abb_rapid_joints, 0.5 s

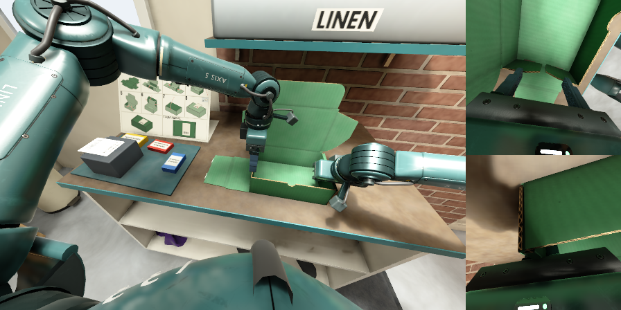R joints 102 54 -115 125 -125 65 -97, 471 -208 22, 53 0 -85, 4 100 2, 10. L joints 117 10 -119 87 -61 69 -25, 468 11 81, 3 -1 -100, -100 1 -3, 79. Torso joints 292. Base. Head 10 42. Camera 108 16 407, 73 13 -67, 17 -99 0
T_ROB_R: MoveAbsJ [102.4,54.4,-114.8,124.6,-125.0,65.4,-97.0], vmax, fine, tool0;
T_ROB_R: g_MoveTo 10.2;
T_ROB_L: MoveAbsJ [116.9,9.7,-118.6,86.9,-61.5,69.4,-25.1], vmax, fine, tool0;
T_ROB_L: g_MoveTo 79.3;
Set_torso [292.4];
Set_base [0.0,0.0,0.0];
Set_head [9.9,42.0];

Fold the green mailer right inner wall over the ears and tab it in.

T_ROB_R: MoveAbsJ [100.7,55.0,-116.2,124.0,-128.2,64.1,-96.0], vmax, fine, tool0;
T_ROB_R: g_MoveTo 8.5;
T_ROB_L: MoveAbsJ [116.9,9.2,-119.0,87.3,-61.9,69.2,-24.7], vmax, fine, tool0;
T_ROB_L: g_MoveTo 81.2;
Set_torso [289.7];
Set_base [-0.1,0.1,0.0];
